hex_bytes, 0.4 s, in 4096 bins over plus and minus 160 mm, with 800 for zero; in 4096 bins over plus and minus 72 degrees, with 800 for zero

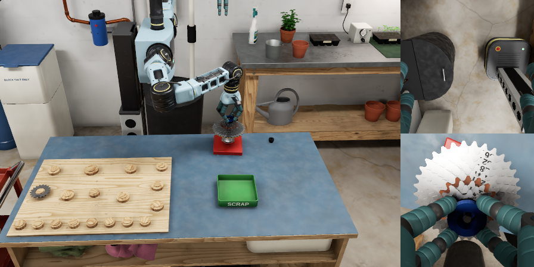R 129 868 1374, 0 100 0, -95 0 -33, 18, tips 18 -17 130, 19 17 131, -19 17 130, -19 -17 130. L 129 633 2160, 0 100 0, 0 0 -100, 112, tips 19 66 131, 19 -66 131, -19 -66 131, -19 66 131. Base. Camera 1031, 0 57 82, 100 0 0

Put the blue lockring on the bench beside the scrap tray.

8868A0665810805854F95800800800800800800800800800800800800800800800800800800000800800800800800800800800800800800800800800800
